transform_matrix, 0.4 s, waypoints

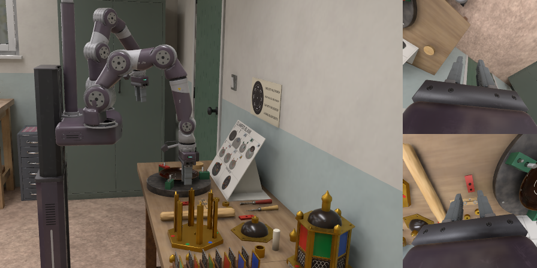R 388 -276 924, 1 0 -100, -4 100 -1, 35. L 269 364 1158, 8 5 -100, -48 88 0, 34. Base. Camera 61 -1857 1470, 23 95 -22, 97 -23 3
right matrix: -0.999 -0.041 0.006 0.388 -0.041 0.999 -0.005 -0.276 -0.006 -0.005 -1.000 0.924; gripper: 0.035
left matrix: -0.875 -0.478 0.082 0.269 -0.475 0.878 0.049 0.364 -0.096 0.004 -0.995 1.158; gripper: 0.034
base: 0.000 0.000 0.000

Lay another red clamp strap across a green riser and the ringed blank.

right matrix: -0.999 -0.050 0.004 0.389 -0.050 0.999 -0.005 -0.277 -0.004 -0.005 -1.000 0.833
left matrix: -0.875 -0.478 0.081 0.269 -0.475 0.879 0.050 0.363 -0.096 0.005 -0.995 1.158
